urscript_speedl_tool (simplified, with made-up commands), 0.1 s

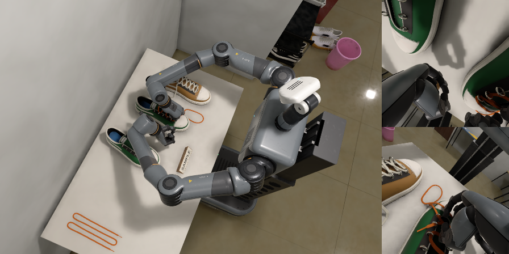R 60 1372 568, -13 99 7, 92 15 -35, 4, tips 17 32 107, 25 61 109, 6 43 75, -13 40 67. L 72 1371 466, 81 42 41, 7 -76 64, 0, tips 17 -40 108, 24 -51 109, 6 -44 75, -13 -40 66. Base. Camera 1452, 10 93 34, 99 -11 0

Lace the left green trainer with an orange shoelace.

right: speedl(in_tool([0.018, -0.033, -0.085, 0.00, -0.22, 0.03]), a=5)
right: rq_move(246)
right: set_thumb([0.000, 0.000, 0.000])
right: set_index([0.000, 0.000, 0.000])
right: set_middle([0.000, 0.000, 0.000])
right: set_ring([0.000, 0.000, 0.000])
left: speedl(in_tool([0.001, 0.005, 0.001, 0.06, 0.02, 0.08]), a=5)
left: rq_move(255)
left: set_thumb([0.004, -0.004, -0.012])
left: set_index([0.000, 0.000, 0.000])
left: set_middle([0.000, 0.000, 0.000])
left: set_ring([0.000, 0.000, 0.000])
set_base([0.000, 0.000, 0.00])
